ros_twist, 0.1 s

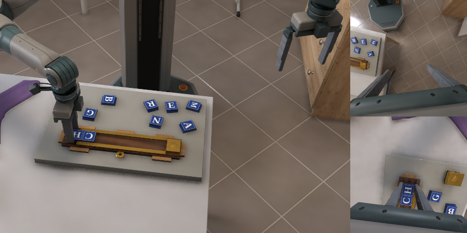R 590 -418 54, 0 0 -100, -93 37 0, 40. L 700 256 319, 0 0 -100, 0 100 0, 128. Base. Camera 1513 -417 1133, -63 23 -74, 28 96 6

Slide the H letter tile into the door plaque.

right_twist: {linear: {x: 0.000, y: 0.000, z: 0.000}, angular: {x: 0.00, y: 0.00, z: 0.00}}
right_gripper: {position: 0.030}
left_twist: {linear: {x: 0.000, y: 0.000, z: 0.000}, angular: {x: 0.00, y: 0.00, z: 0.00}}
left_gripper: {position: 0.128}
cmd_vel: {linear: {x: 0.000, y: 0.000}, angular: {z: 0.00}}
